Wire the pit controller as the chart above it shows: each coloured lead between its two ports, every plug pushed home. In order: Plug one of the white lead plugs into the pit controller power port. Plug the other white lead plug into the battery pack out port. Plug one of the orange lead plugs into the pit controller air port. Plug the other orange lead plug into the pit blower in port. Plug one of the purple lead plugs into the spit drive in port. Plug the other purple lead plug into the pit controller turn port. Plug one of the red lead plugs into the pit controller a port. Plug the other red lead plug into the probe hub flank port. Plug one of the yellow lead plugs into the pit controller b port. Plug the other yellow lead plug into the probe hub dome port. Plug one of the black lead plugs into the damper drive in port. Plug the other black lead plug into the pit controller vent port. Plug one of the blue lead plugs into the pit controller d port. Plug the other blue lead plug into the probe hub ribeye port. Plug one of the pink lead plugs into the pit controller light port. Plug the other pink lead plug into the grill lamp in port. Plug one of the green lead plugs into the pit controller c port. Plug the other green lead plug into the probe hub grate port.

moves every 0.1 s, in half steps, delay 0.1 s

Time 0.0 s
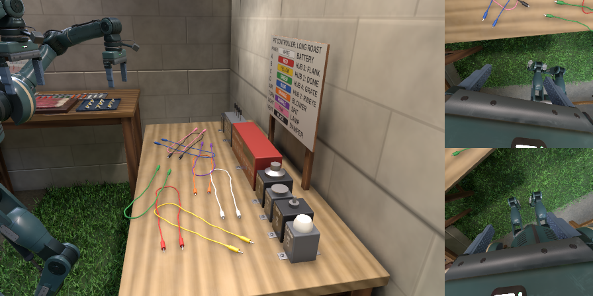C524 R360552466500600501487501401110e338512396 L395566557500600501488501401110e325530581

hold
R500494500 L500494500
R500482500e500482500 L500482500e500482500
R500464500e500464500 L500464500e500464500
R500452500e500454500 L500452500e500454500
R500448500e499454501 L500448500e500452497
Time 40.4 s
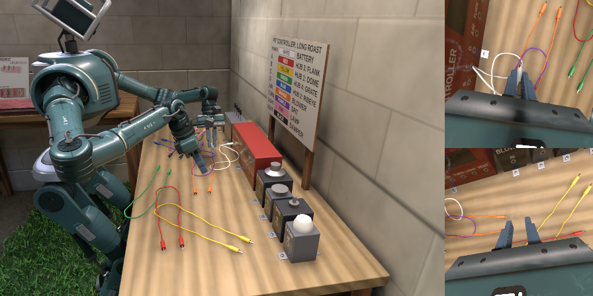C524 R488614464540591507517500402026e420576401 L491626538508591460402500480010e430594602

B500529500
B499526500
B499524499
B500521500
B500518500
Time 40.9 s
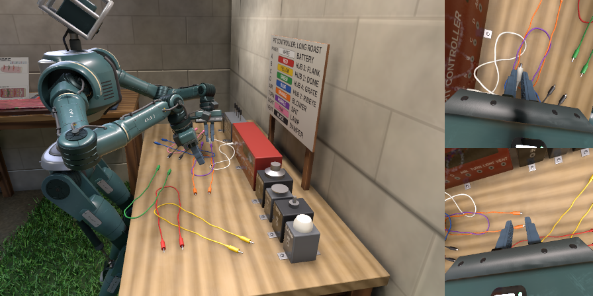C524 R484614479540591507517500401026e416576417 L488626553508591460402500481010e427594619

B500515500
B500512499
B500508500
B499505500
hold
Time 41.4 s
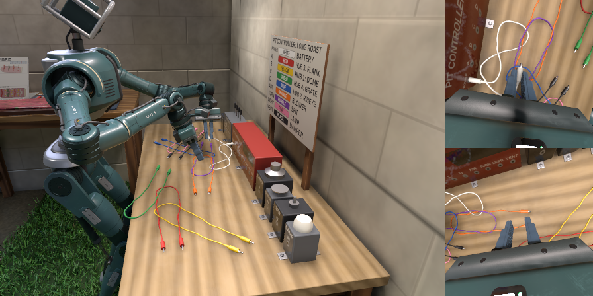C524 R484614485540591507517500401026e415576423 L487626558508591460402500481010e426594625

hold
hold
hold
hold
L499500518
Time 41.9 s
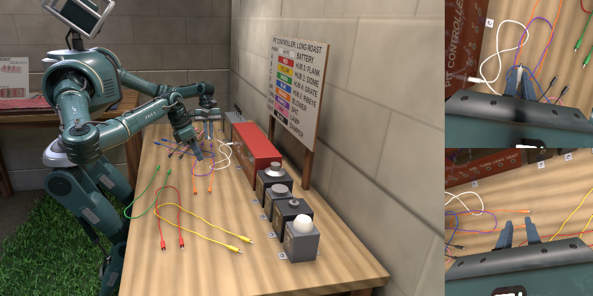C524 R483614485540591507517500401026e415576423 L487626558508591460402500481010e426594625

L498502540500498500500
L498504569500486500500
L497504591500472500500
L494504599499460501500
L493506598499452501500
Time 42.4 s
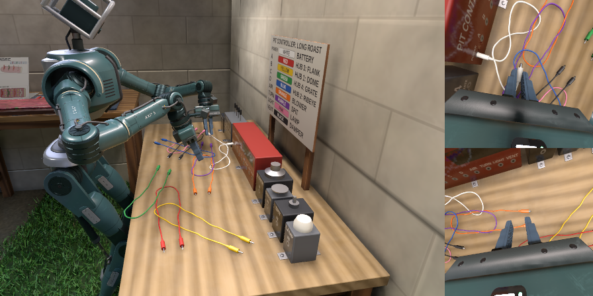C524 R483614485540591507517500401026e415576423 L486627575514591462406500467010e421595634

L494506594500446500500
L494504591500442500500
L494504588500440500500
L494504585501438501500
L494506585500438503500
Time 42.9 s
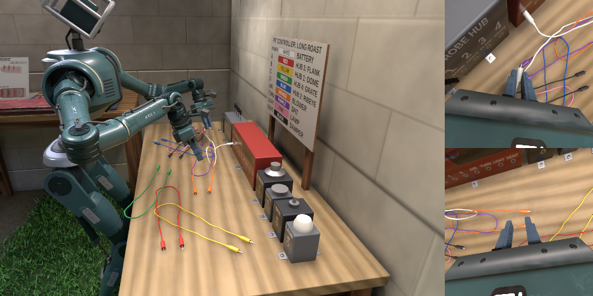C524 R483614485540591507517500401026e415576423 L485628599531591473435500424010e408598650

L495506586499436501500
L497504588500438500500
L497504588500440500500
L498506592500440500500
L503510593500444500500
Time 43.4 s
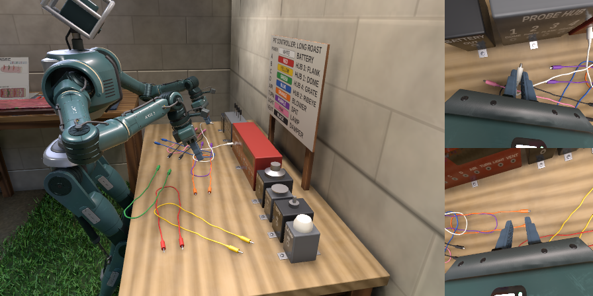C524 R483614485540591507517500401026e415576423 L484629625541591496492500400010e397599658

L515526580501454501500
L529538560501466501500
L534536534500482500500
L530524515
L519512504501500499500
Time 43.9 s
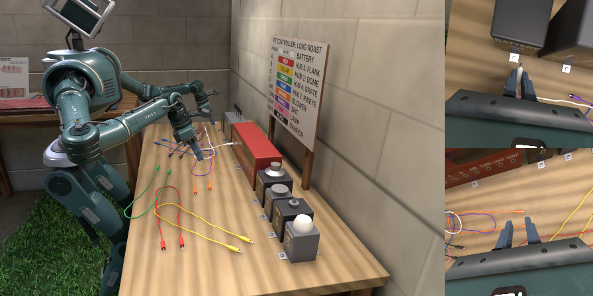C524 R483614485540591507517500401026e415576423 L489636639540591507519499402010e397600657

hold
L500500500
hold
hold
hold
hold
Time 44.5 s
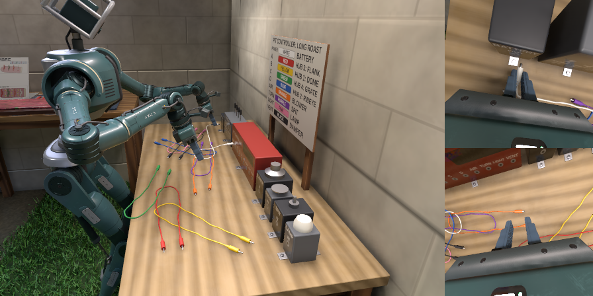C524 R483614485540591507517500401026e415576423 L491637639540591508519500402010e398600656

hold
hold
L502500504
L502500510
L502500516
L502502518500498500500
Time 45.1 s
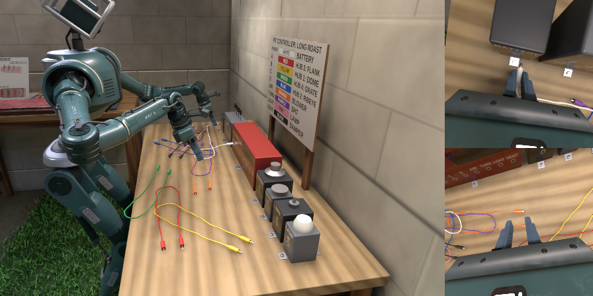C524 R483614485540591507517500401026e415576423 L491637640540591508519500402010e398600656

L503502517
L503502511
hold
hold
hold
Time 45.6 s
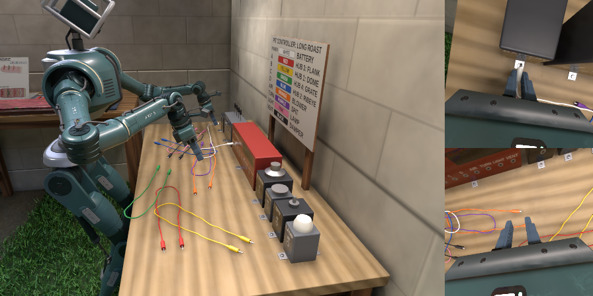C524 R483614485540591507517500401026e415576423 L492637643540591508519500402010e398600656

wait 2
L504500501
L510500501
L514500502500502500500
L516498504
L517498502
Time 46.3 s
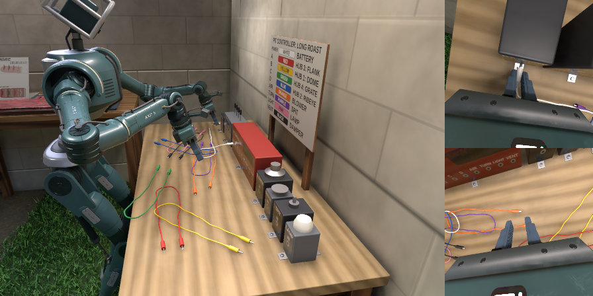C524 R483614485540591507517500401026e415576423 L494637644540591508519500402011e400599656

L519498504
L521498504
L523500505
L523500505
L514500502
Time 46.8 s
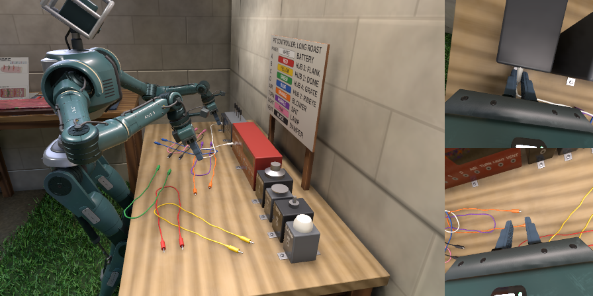C524 R483614485541591507517500401026e415576423 L496637644538592507519500402010e403599654

L506500503
L497500500
Le492496509
hold
hold
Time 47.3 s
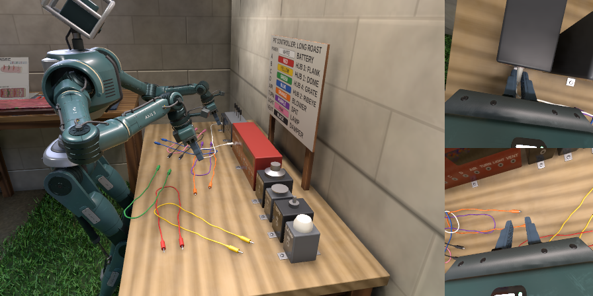C524 R483614485540591507517500401026e415576423 L496637644540591508519500402010e402598655

hold
hold
L497500500
L496500499
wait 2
R493514496 L499498499
R488530492500504500500 L500498500500500503516
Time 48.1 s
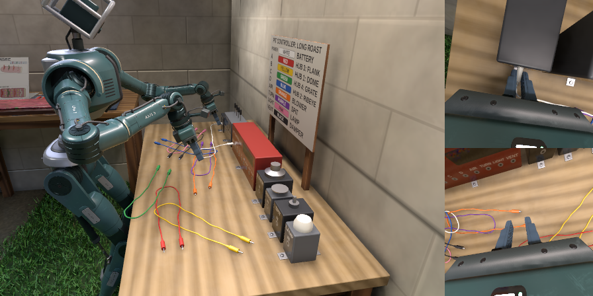C524 R483615485540591507517500401026e415576423 L496637644541591508519500402010e402598655

R487534493500526500500
R489530498500552500500 L500498500500500500500
R490524502500566500500 L492490500
R493522502500572500500 L480476498
R496518502500574500500 L459456494
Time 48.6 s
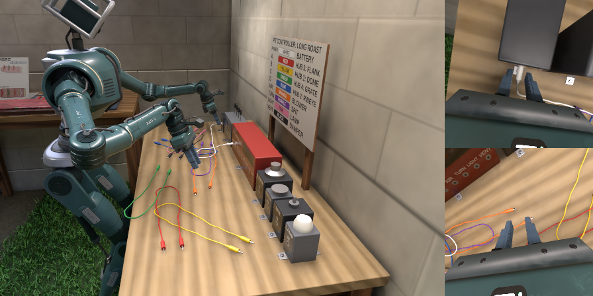C524 R480622484540591491479500402026e416581426 L495636644540591508519500402026e402598655

R497518503500576500500 L439444495
R497516503500576500500e541538553 L421448497
R497516503499576501500e542516543 L408460496
R499518501500574500500e541496536 L402466496
R499520499500572500500e536488529 L399468496
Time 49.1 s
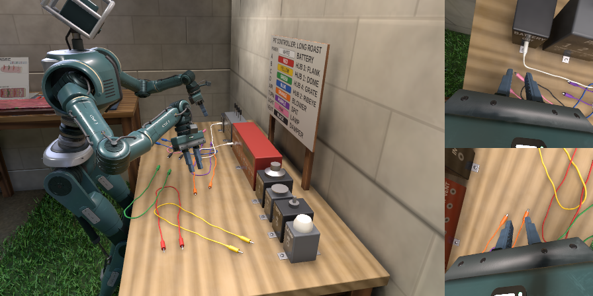C524 R479627485525591467421500439026e427591438 L476623642540591508519500402026e390595665

R498524496500566500500e529488522 L405470496
R494530495500556500500e520488514 L416474495
R491532492500534500500e507486498 L439480498
R490528493e500484489 L462488500
R493518496e497488489 L482494499
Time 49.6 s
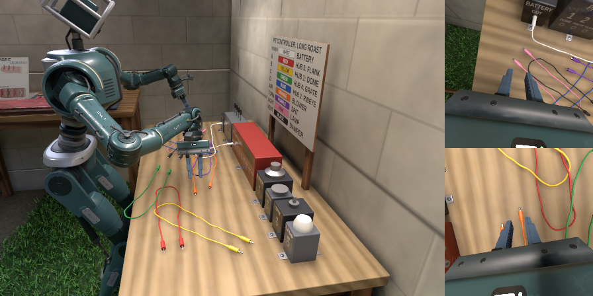C524 R478635483507591459402500482026e434588443 L455616641540591508518501402026e372587674

R499506499
hold
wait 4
L501500501
hold
hold
